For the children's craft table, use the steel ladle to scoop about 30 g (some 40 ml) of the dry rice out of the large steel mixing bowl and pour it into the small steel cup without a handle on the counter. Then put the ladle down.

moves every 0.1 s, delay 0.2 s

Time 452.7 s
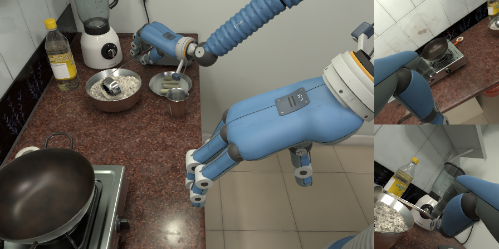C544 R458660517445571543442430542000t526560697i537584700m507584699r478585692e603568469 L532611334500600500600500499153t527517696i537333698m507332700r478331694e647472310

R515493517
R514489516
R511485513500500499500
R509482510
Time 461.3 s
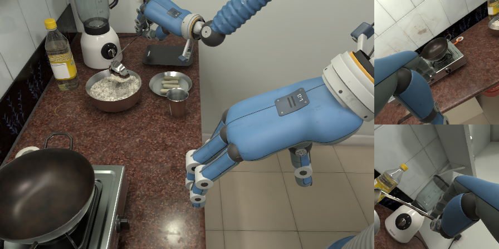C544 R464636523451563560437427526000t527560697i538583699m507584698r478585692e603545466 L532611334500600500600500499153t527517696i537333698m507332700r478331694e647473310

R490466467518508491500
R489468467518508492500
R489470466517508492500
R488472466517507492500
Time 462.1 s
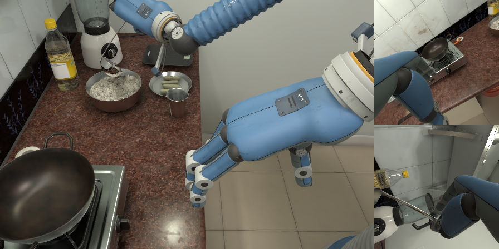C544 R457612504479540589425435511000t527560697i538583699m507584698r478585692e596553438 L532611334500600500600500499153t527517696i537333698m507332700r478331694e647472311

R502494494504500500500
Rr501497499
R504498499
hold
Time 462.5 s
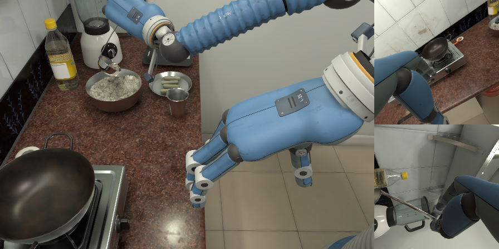C544 R455608498485531594422438508000t527560697i538583699m507584698r478585692e596563433 L532612334500600500600500499153t527517696i537333698m507332700r478331694e647472311

R504497498500499501500
hold
hold
hold
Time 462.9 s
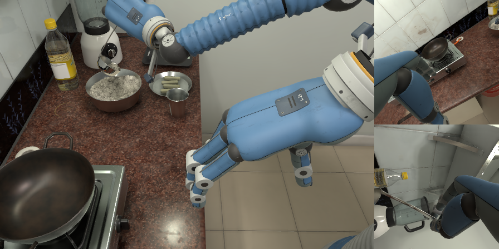C544 R454608498485530594422438507000t527560697i538583699m507584698r478584692e595564433 L532611334500600500600500499153t527517696i537333698m507332700r478331694e647472311

R508497497
R512497494
R519497489500499500500
R527497485499499499500e501474499
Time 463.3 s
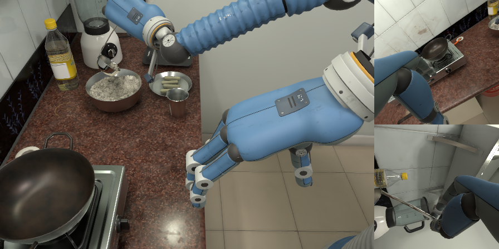C544 R455608498485530594422438507000t527560697i538583699m507584698r478584692e595562433 L532612334500600500600500499153t527517696i537333698m507332700r478331694e647472311

R536497480e504466497
R542496477499501498500e505467494
R545497475499502498500e506470491
R545497475499503497500
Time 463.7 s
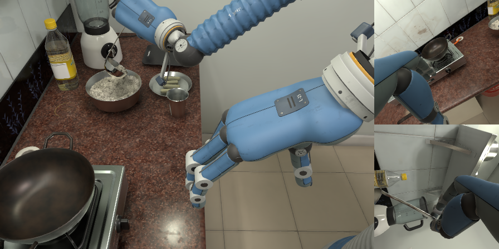C544 R463608493481529594422438504000t527560697i538583699m507584698r479584692e597546432 L532612334501600500600499499153t527517696i537333698m507332700r478331694e647472310

R545498475499503497500
R545498476
R545499478498503499500e506484491
R544500481497503500500e506486494
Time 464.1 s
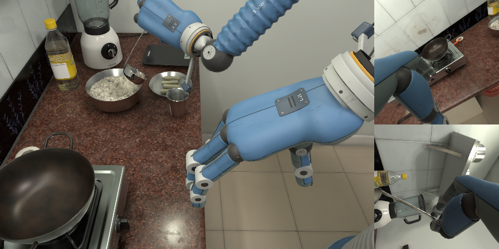C544 R479608484480530593421439503000t527560697i538583699m507584698r479584692e601529429 L532611334501600500600499499153t527517696i537333698m507332700r478331694e647472310

R544503486496503502500e505489497
R543506491494504504500e503493499
R542511500491504508500e500499506
R539516508489505511500e497505514
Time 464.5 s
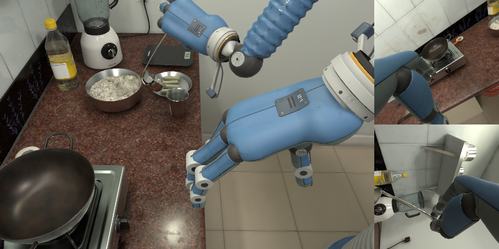C544 R494608477479532592421439504000t527560697i538583699m507584698r479584692e606519426 L532612334501600500600499499153t527517696i537333698m507332700r478331694e647473310

R534520515488505513500
R528521517488505514500
R525522517488504514500
R523522515488504513500
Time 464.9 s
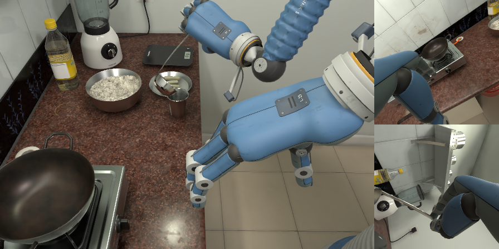C544 R510615478476542588430430515000t527560697i538583699m507584698r479584692e607516431 L532611334500600500600500499153t527517696i537333698m507332700r478331694e647473311

R521521513488503512500
R519520513488503511500
R518520512488503510500e496516524
R516519512488503510500e496517524
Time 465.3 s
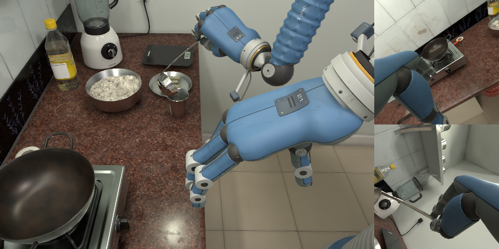C544 R518624484471551581444422528000t527560697i538583699m507584698r479584692e606519438 L532612334500600500600500499153t527517696i537333698m507332700r478331694e647473311

R515519510489502510500e496518523
R514520510489502510500
R514521509488501509500
R513521509487501509500
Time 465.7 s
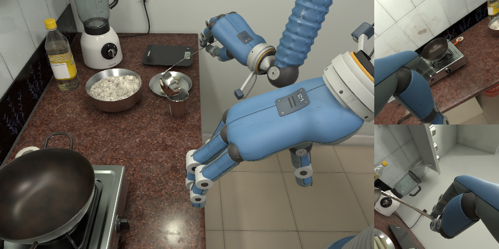C544 R523633488465558573456421542000t527560697i538583699m507584698r479584692e605523447 L532611334500600500600500499153t527517696i537333698m507332700r478331694e647473311

R513522508487501509500
R512522508487501510500
R510523507487501510500e500521525
R510524505486501510500e503526536
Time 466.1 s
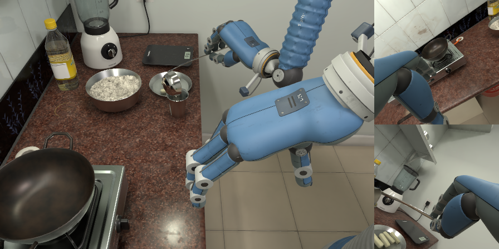C544 R528642491458564564466424555000t527560697i538583699m507584698r479584692e605527456 L532611334500600500600500499153t527517696i537333698m507332700r478331694e647473311

R509525504486501509500e509535554
R508523503487500510500e516544567
R507523504487500510500e521552569
R507523503486499511500e526555566
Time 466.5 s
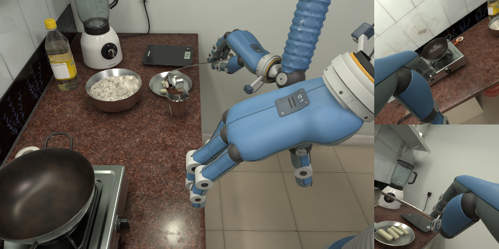C544 R530652493450569553476430567000t527560697i538583699m507584698r479584692e607535469 L532612334500600500600500499153t527517696i537333698m507332700r478331694e647473310

R505520502487499510500e525551553
R505516501489499509500e523545541
R503511500492498507500e518535528
R502506499495498505500e514524520
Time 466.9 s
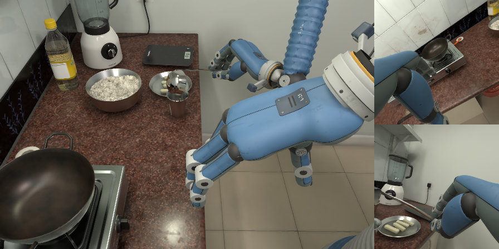C544 R532661494444570544484439577000t527560697i538583699m507584698r479584692e615553493 L532611334500600500600500499153t527517696i537333698m507332700r478331694e647473310

R501502499497498503500
R501499499498499502500
hold
hold
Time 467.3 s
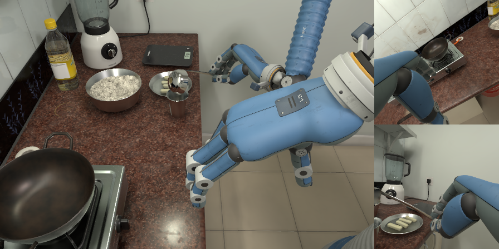C544 R532666494439569538488444582000t527560697i538583699m507584698r479584692e621563501 L532612334500600500600500499153t527517696i537333698m507332700r478331694e647473310

hold
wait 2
R502493499501500500500
R502487499502500498500
R501477499504500494500
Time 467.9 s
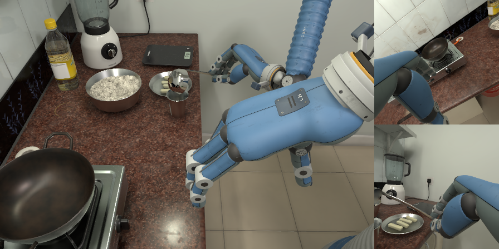C544 R532666494438569536487445583000t527560697i538583699m507584698r479584692e621563502 L532611334500600500600500499153t527517696i537333698m507332700r478331694e647473310

R501468498505500490500
R499458494508499486500t501521493r500497498
R497454488510498485500
R491457476512494488500e491470482
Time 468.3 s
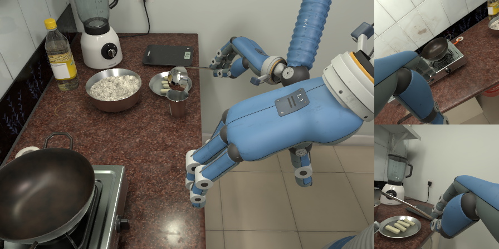C544 R533658494444573540482442579000t527560697i538583699m507584698r479584692e622557502 L532612334500600500600500499153t527517696i537333698m507332700r478331694e647473310

R488465464512491491500e484476472
R485475456512488495500e477474459
R485480453510487498500
R485484451509487499500
